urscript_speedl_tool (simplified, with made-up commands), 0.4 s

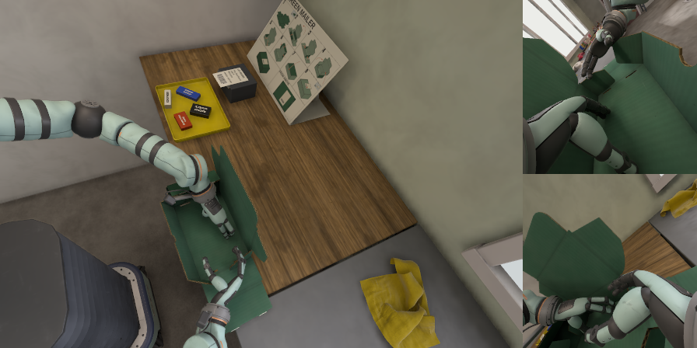R -3 690 170, -40 3 92, 90 20 39, 68, tips 13 -1 104, 18 79 105, 4 79 105. L -25 763 276, 2 100 -1, -76 2 65, 81, tips 13 8 104, 18 -87 105, 4 -87 105. Base. Camera 1557, 12 85 51, 99 -14 0

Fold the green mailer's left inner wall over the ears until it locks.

right: speedl(in_tool([0.004, 0.007, 0.019, 0.01, 0.05, 0.00]), a=5)
right: rq_move(37)
right: set_thumb([0.000, 0.000, 0.000])
right: set_index([0.000, 0.000, 0.000])
right: set_middle([0.000, 0.000, 0.000])
left: speedl(in_tool([0.000, 0.000, 0.000, 0.00, 0.00, 0.00]), a=5)
left: rq_move(0)
left: set_thumb([0.000, 0.000, 0.000])
left: set_index([0.000, 0.000, 0.000])
left: set_middle([-0.001, 0.002, 0.002])
set_base([0.000, 0.000, 0.000])
